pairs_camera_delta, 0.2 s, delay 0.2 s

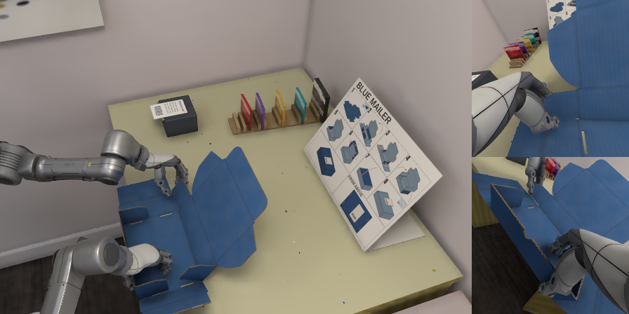R -233 304 1183, -4 73 68, 74 -44 52, 73, tips 12 9 134, 25 97 136, 6 101 135, -11 94 131. L -180 94 1375, 23 84 49, -73 48 -49, 30, tips 15 -27 134, 25 -74 135, 6 -74 135, -11 -74 132. Base. Camera 1074, 1 -71 -71

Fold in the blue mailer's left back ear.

R: position x=-3 y=+10 z=+6 rotation rx=-1.8 ry=-1.5 rz=+1.5 grip=-23 thumb thumb_x=+0 thumb_y=+9 thumb_z=-1 index index_x=+0 index_y=-9 index_z=+0 middle middle_x=+0 middle_y=-12 middle_z=+0 ring ring_x=+0 ring_y=-5 ring_z=+0 | L: position x=-36 y=-2 z=-31 rotation rx=+0.0 ry=+9.1 rz=+10.0 grip=+1 thumb thumb_x=+0 thumb_y=+0 thumb_z=+0 index index_x=+0 index_y=+0 index_z=+0 | base forward=+0 left=+0 turn_left=+0.0
